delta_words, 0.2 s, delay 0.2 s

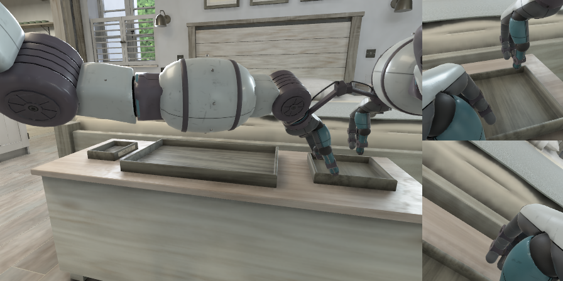R 460 216 746, 0 100 1, 26 -1 96, 30, tips 21 33 153, 30 83 155, 6 83 154. L 307 223 600, 48 87 -13, -26 0 -97, 16, tips 22 -32 153, 23 -83 155, 9 -54 93. Camera 280, 0 25 97, 100 1 0

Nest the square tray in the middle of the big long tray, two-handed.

R left 2 down 10t500501500i500500500m500500500 L right 4 down 9 away 2 close 1t500500500i500500500m499500500
